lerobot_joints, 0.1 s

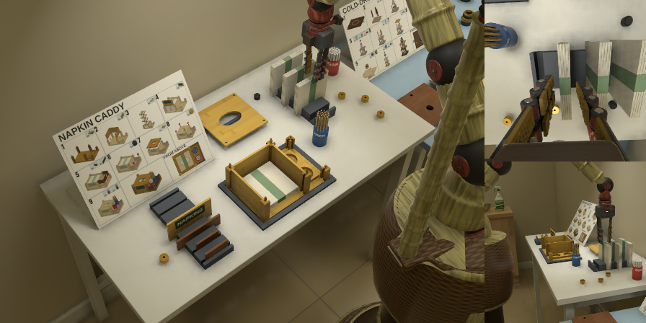R joints -6 43 -1 93 0 45 -101, 692 72 158, 0 0 -100, 96 29 0, 34. Torso joints 288. Base. Camera -621 863 1447, 61 -25 -75, -38 -92 0
{"j1.pos": -6.1, "j2.pos": 43.2, "j3.pos": -1.5, "j4.pos": 92.8, "j5.pos": 0.2, "j6.pos": 44.9, "j7.pos": -100.9, "grip.pos": 26, "t1.pos": 287.7, "forward.pos": 0.0, "left.pos": 0.0, "turn_left.pos": 0.0}

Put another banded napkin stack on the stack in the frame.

{"j1.pos": -6.2, "j2.pos": 43.8, "j3.pos": -0.5, "j4.pos": 93.2, "j5.pos": -0.1, "j6.pos": 42.4, "j7.pos": -100.6, "grip.pos": 26, "t1.pos": 287.8, "forward.pos": 0.0, "left.pos": 0.0, "turn_left.pos": 0.0}
